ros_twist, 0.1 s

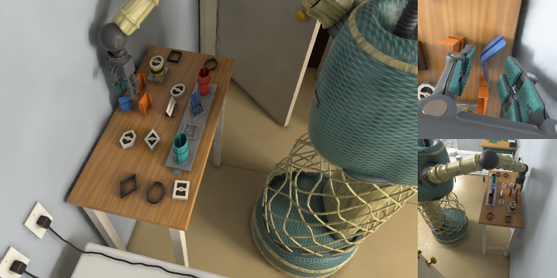R 843 -148 938, 0 0 -100, 90 -43 0, 46. Base. Camera 539 725 1811, 0 -60 -80, -100 -1 1

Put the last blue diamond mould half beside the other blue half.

twist: {linear: {x: 0.000, y: 0.001, z: -0.041}, angular: {x: 0.00, y: 0.00, z: 0.00}}
gripper: {position: 0.033}
cmd_vel: {linear: {x: 0.000, y: 0.000}, angular: {z: 0.00}}
